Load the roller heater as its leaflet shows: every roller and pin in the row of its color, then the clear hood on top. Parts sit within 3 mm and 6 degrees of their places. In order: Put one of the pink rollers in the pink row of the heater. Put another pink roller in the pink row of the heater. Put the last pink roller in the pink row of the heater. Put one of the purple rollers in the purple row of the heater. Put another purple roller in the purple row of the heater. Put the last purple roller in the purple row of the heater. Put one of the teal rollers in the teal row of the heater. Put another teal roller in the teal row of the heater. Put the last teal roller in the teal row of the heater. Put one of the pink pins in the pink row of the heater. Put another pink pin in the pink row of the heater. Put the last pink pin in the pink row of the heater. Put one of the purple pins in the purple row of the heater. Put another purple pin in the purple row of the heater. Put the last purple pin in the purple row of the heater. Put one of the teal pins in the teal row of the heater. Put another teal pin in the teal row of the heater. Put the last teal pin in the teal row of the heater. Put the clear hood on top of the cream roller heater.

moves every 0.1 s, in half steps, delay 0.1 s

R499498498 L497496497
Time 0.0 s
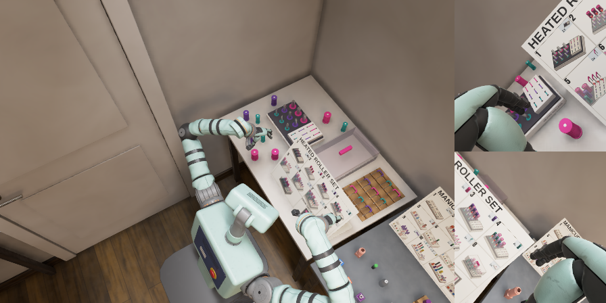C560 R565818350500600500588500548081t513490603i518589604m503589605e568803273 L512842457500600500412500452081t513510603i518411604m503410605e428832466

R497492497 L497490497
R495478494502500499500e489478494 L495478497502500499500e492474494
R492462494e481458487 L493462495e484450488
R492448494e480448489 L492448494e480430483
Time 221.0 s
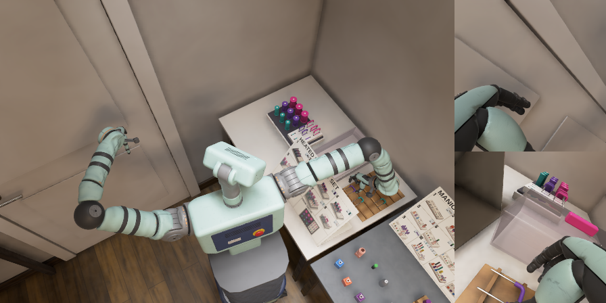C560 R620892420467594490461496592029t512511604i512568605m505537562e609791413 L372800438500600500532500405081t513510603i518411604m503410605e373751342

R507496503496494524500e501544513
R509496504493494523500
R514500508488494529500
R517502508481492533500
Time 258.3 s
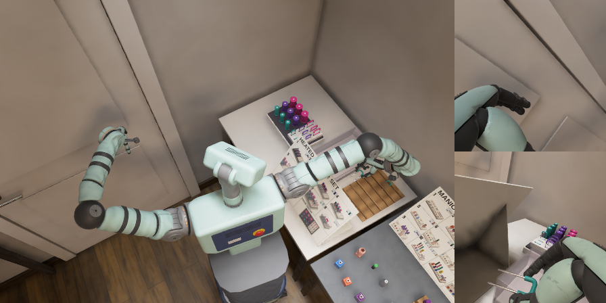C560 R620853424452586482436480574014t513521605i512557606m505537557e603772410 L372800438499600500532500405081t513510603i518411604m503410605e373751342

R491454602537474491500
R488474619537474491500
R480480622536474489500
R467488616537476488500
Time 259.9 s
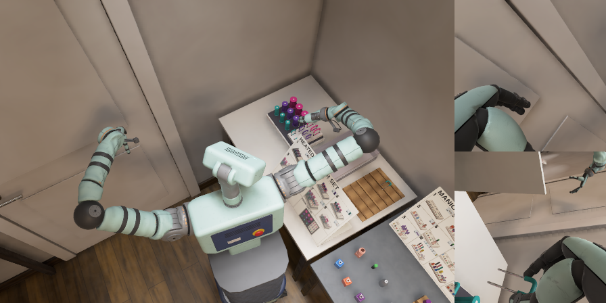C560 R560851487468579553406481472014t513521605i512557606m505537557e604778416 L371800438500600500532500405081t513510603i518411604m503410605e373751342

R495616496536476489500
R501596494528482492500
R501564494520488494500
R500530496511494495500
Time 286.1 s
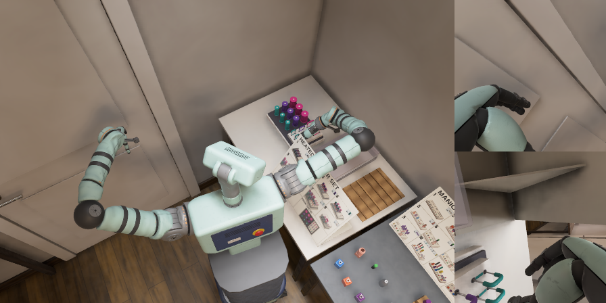C560 R564869480466584543424503435020t513517605i513562605m505536562e604786421 L372800438500600500532500405081t513510603i518411604m503410605e373751342

Rt500497500i500504501m500500504
Rt500489501i501512502m499504519
Rt500479500i503520500m498523536
Rt500476499i504520499m498544538
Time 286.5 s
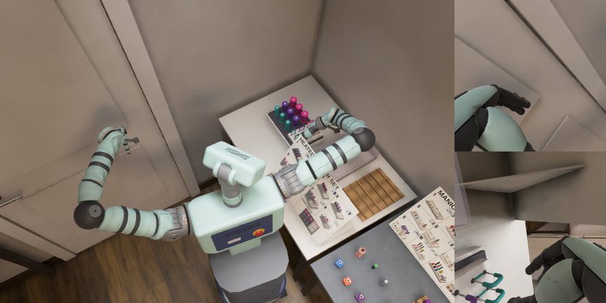C560 R563869480466584543424503435030t512511605i513570607m505537573e604787421 L372800438500600500532500405081t513510603i518411604m503410605e373751342

Rt500482497i504516497m499545524
Rt500490498
Rm500517500
hold
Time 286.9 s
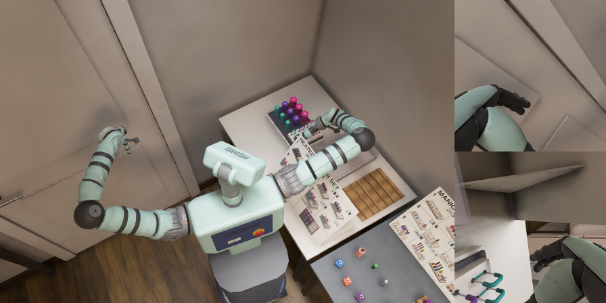C560 R563869480466584543424503435081t512490603i517586605m503583605e604787421 L372800438500600500532500405081t513510603i518411604m503410605e373751342

Rm500505500
R502496496497496499500t500503501i500499500m500496500
R519494493485484491500t500509501i500493500m500489500
R539492490473470479500t500514501i500491500m500488500
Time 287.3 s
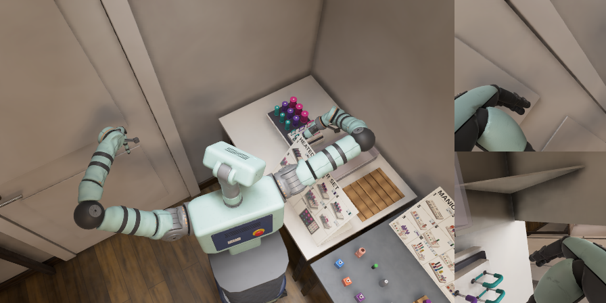C560 R564868479466585540426502433081t512491604i517584606m503586605e604788422 L372800438500600500532500405081t513510603i518411604m503410605e373751342

R547492489468462475500t500513500m500488500e485526540
R551494487466460476500t500511500i501492499m500488500e481530548
R553494486467456478500t500506500i501490500m500493500
R555494482471454480500t500505500i500497500m500498500
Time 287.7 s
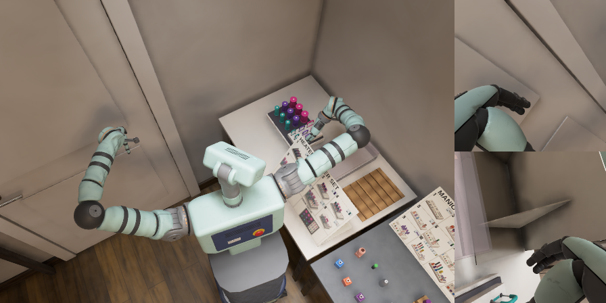C560 R575868476473596510448494415054t512506604i518573605m503571605e601794431 L372800438500600500532500405081t513510603i518411604m503410605e373751342

R558494480475450483500i500499500m500498500
R563494479479448485500t500501500i500499500m500499500
R566494477486446490500t500503500i500496500m500498500
R568494473493444493500t500502500i500498500m500498500
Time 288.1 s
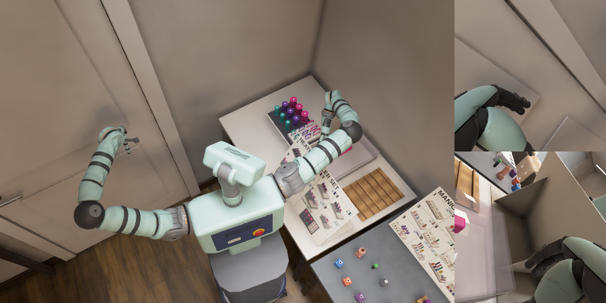C560 R589867472485598486481483403048t513509604i518570606m503569605e597796437 L372800438500600500532500405081t513510603i518411604m503410605e373751342

R570496472501442494500m500499500
R570496472510442496500t500504500i500498500m500498500
R571496470518444495500t500502500i500499500m500499500
R566498470523448495500t500504500i500497500m500498500
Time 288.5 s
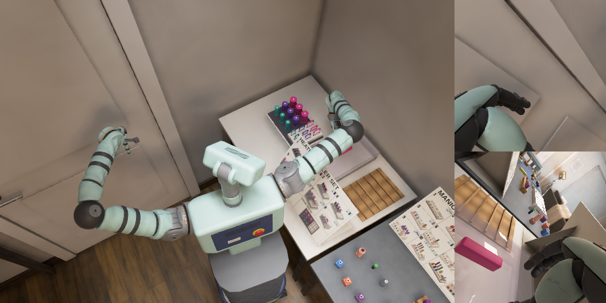C560 R605867466494599485523487404042t513512605i518567606m503567605e601790430 L372800438500600500532500405081t513510603i518411604m503410605e373751342

R549502476521458496500t500499500i500500499m501500500
R533508484518470495500
R516506492511484495500i500501500
hold
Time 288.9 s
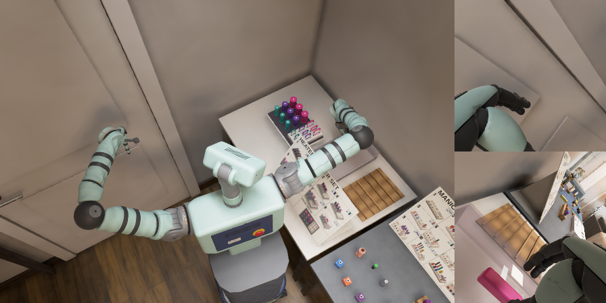C560 R615869462500600499549499413041t512513604i518566605m504567605e604785422 L372800438500600500532500405081t513510603i518411604m503410605e373751342

R499498498500500500500m499500500
hold
R500502496
R498530497
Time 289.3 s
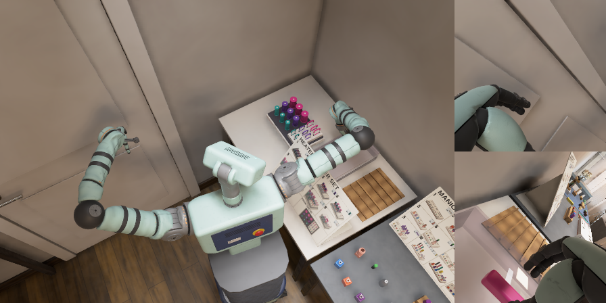C560 R615869463500600500549500413042t512512604i518567605m503567605e604785422 L372800438500600500532500405081t513510603i518411604m503410605e373751342

R499556498
R499546498
R499520498
R499504498
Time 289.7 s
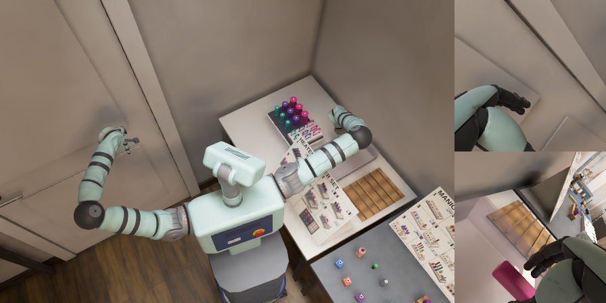C560 R615879462500600499549499413042t512512604i518567605m503567605e603790426 L372800438500600500532500405081t513510603i518411604m503410605e373751342

hold
hold
Rt500503500i500497500m500497500
Rt500505500i500495500m500495500
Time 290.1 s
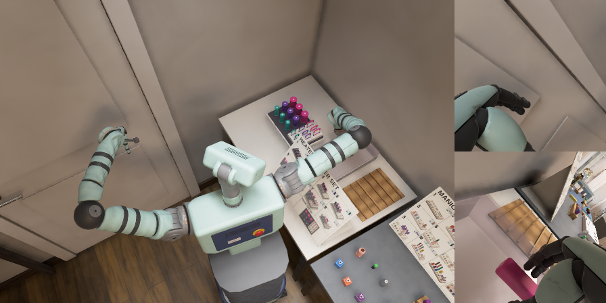C560 R615879462500600500549500413042t512512604i518567605m503567605e603790426 L372800438500600500532500405081t513510603i518411604m503410605e373751342

Ri500495500
Rt500505500i500495500m500495500
Rt500504500i500495500m500495500
Rt500504500i500495500m500495500
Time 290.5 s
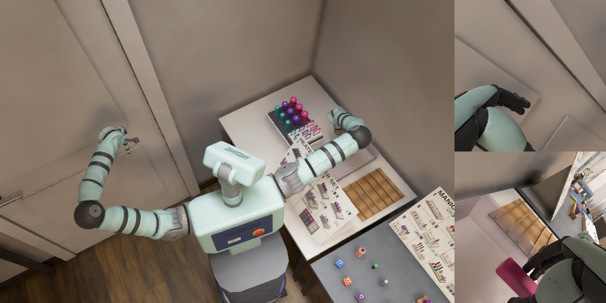C560 R615879463500600500549500413031t513517605i518561605m503561605e603790426 L372800438500600500532500405081t513510603i518411604m503410605e373751342

Rt500504500i500495500m500495500
Rt500504500i500495500m500495500
Rt500505500i500495500m500495500
Rt500505500i500494500m500495500
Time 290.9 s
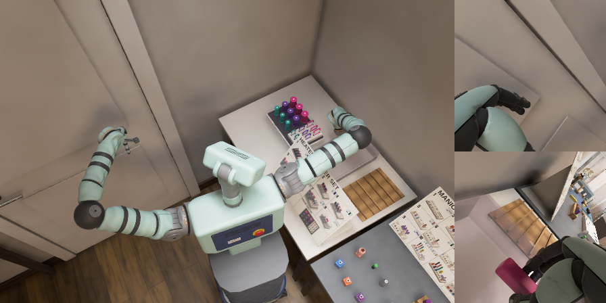C560 R615879462500600500549500413021t513522605i518555606m503555605e603790426 L372800438500600500532500405081t513510603i518411604m503410605e373751342

Rt500505500i500499500m501500500
Rt500505500m500501500
Rt500504499i500495499m500497499
Rt501511496i499490497m500494498
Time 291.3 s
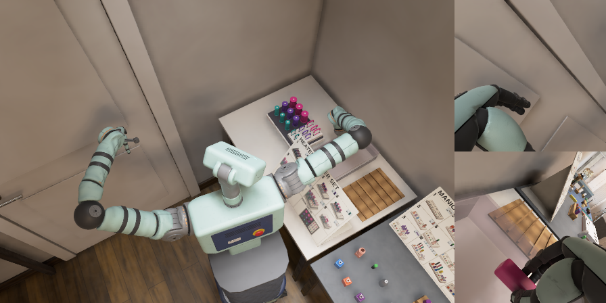C560 R615879463500600500549500413016t513526605i518554606m503554606e603790426 L372800438500600500532500405081t513510603i518411604m503410605e373751342

Rt502517494i499485495m500492497
Rt502518493
Rt502518493i499486495m500493497
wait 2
R499476498i500486495
R499454498
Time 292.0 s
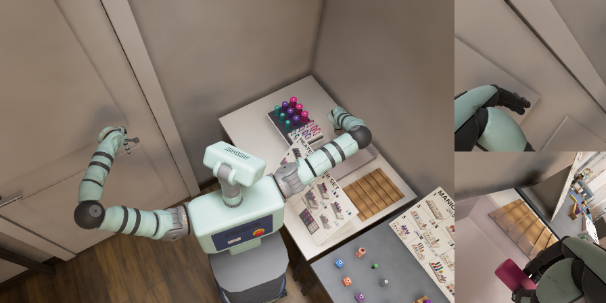C560 R615879462500600500549500413013t513526604i517551605m503552605e603789425 L372800438500600500532500405081t513510603i518411604m503410605e373751342

R499428498
R498408497
R498398497500508500500
R496402498500520500500
